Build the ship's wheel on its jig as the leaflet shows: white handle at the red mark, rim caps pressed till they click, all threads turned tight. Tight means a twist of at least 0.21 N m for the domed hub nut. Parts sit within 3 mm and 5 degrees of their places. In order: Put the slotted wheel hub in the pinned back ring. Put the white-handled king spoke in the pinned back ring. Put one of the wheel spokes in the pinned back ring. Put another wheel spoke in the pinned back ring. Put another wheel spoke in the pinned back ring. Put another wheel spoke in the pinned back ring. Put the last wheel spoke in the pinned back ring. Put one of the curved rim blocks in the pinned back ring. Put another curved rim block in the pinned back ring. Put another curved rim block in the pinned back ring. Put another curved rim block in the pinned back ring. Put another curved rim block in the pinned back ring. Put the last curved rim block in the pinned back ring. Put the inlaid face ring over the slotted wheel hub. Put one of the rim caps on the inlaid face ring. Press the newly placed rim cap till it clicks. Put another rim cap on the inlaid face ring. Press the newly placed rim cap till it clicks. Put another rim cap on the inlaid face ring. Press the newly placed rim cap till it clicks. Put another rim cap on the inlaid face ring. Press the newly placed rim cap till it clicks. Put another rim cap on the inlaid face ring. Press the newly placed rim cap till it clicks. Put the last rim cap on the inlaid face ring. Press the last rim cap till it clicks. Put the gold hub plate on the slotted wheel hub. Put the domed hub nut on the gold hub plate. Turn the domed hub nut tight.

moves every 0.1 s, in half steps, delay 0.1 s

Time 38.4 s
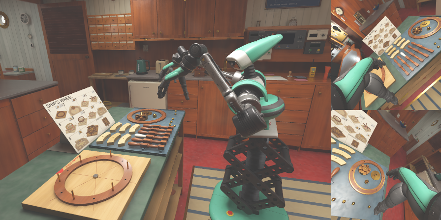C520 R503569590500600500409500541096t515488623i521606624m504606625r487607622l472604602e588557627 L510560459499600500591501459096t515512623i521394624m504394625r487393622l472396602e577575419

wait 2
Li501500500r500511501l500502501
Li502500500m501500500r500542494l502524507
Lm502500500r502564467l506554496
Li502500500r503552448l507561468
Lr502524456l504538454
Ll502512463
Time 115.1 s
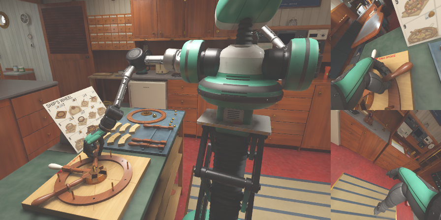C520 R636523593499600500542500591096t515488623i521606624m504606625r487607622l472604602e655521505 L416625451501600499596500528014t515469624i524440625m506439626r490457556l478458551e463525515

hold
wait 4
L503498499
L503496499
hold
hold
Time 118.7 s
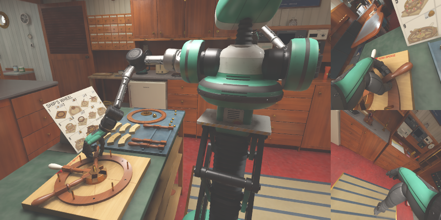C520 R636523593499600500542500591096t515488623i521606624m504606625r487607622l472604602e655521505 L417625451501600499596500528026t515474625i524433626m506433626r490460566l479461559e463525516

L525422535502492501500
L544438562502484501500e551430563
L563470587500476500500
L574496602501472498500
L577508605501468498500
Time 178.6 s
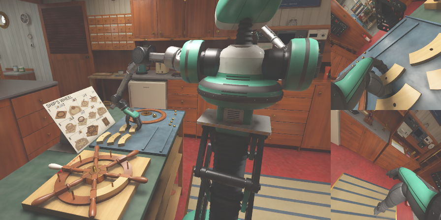C520 R636523593499600500542500591096t515488623i521606624m504606625r487607622l472604602e655521505 L447634539500600500403500524036t515479624i524428625m506428625r490460566l478461559e470521526

Lt500496500i500504500m500505500
Lt500501500i500504500m501500500
Lt500499500i500499500m500501500
Lt501492499i500502500m500504499r500500499
Lt502484497i499505499m499508498r500500497l501500497
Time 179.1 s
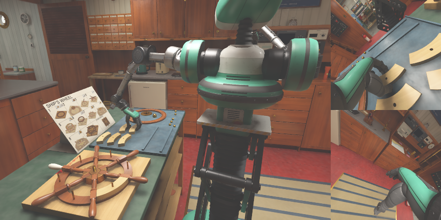C520 R636523593499600500542500591096t515488623i521606624m504606625r487607622l472604602e655521505 L447634539500600500403500524033t515478624i524430625m507430626r490460566l478461559e470521526

Lt502481495i499508498m499509497
Li499508498r500500497
Lt501481495i499510498m500511496r500500497l501499497
hold
Lr500500497
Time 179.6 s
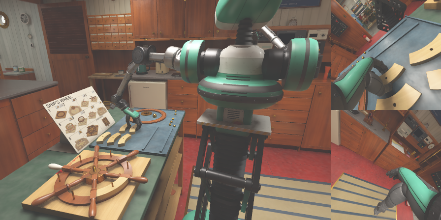C520 R636523593499600500542500591096t515488623i521606624m504606625r487607622l472604602e655521505 L447634539500600500403500524029t515476624i524431625m506431625r490460561l479460555e470521526

Lr500499497l500500498
hold
hold
L501472498r500499498l500499498
L499440497500502500500
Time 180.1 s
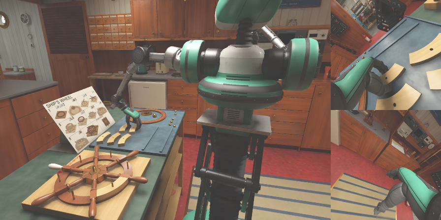C520 R636523593499600500542500591096t515488623i521606624m504606625r487607622l472604602e655521505 L447633539500600500403500524029t515476624i524431625m506432625r490459558l479460553e470521526

L498416489500512500500
L497410469500522500500t500481495r499499499l500499499
L492428432500536500500
L485454400500550500500
L481476383498560499500
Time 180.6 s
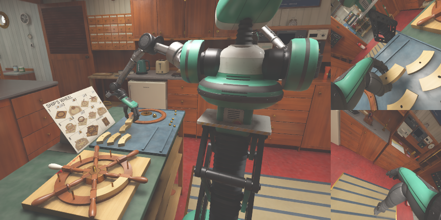C520 R637523593499600500542500591096t515488623i521606624m504606625r487607622l472604602e655521505 L446614529500600501410499543029t514476624i524432625m506431625r490458556l478458551e478506533

L482486381498566499500
L483490384498570499500
L484492387498570499500
L484492387497570501500e506482496
L484492387497570501500
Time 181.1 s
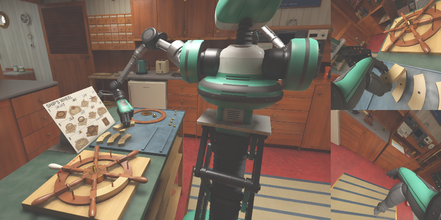C520 R636523593499600500542500591096t515488623i521606624m504606625r487607622l472604602e655521505 L441610498500600501450499587029t514476624i524432625m506431625r490458556l478458551e483500534

L483492384497570501500
L482492381497568501500
L484492382498562499500
L484494387500554500500
L486500398499542502500
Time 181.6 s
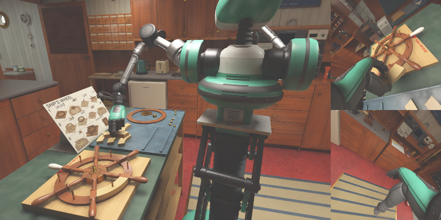C520 R636523593499600500542500591096t515488623i521606624m504606625r487607622l472604602e655521505 L436608467500600501508499600029t514476624i524432625m506431625r490458556l478458551e480496529

L488508414497528501500
L491524441497516501500
L495536468t502481495r500499499
L496526488
hold
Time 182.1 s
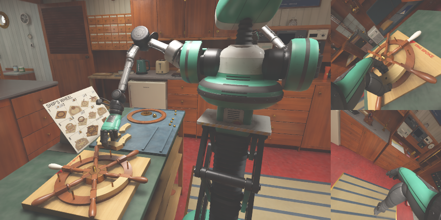C520 R636523593499600500542500591096t515488623i521606624m504606625r487607622l472604602e655521505 L434613451500600501525499597029t514476624i524432625m506431625r490457556l478458551e470499519

L500500500500500500500
hold
hold
hold
hold
hold
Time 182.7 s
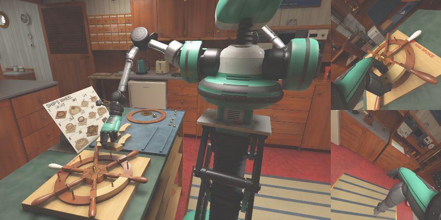C520 R636523593499600500542500591096t515488623i521606624m504606625r487607622l472604602e655521505 L434614451500600501525499597029t514476624i524432625m506431625r490457556l478458550e470500518

L501502498499496502500
L501506498500494504500
L501510498
L498512499
L498512499
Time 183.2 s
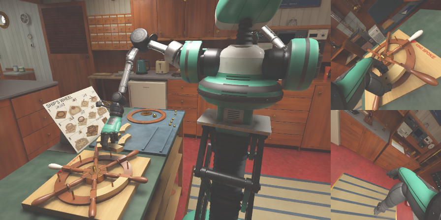C520 R636523593499600500542500591096t515488623i521606624m504606625r487607622l472604602e655521505 L434615450498600501523500597029t514476624i524432625m506431625r490457556l478458550e469502519

L500512500
L502514501
L501516503
L501514503
L501514503
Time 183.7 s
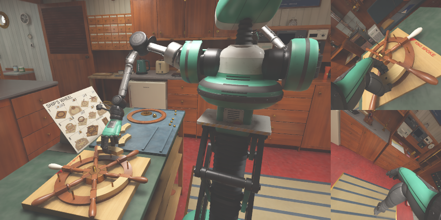C520 R636523593499600500542500591096t515488623i521606624m504606625r487607622l472604602e655521505 L434619451498600501523500597029t514476624i524431625m506431625r490457556l478458550e468505519

L499514502
L499514502
L502510501
hold
hold
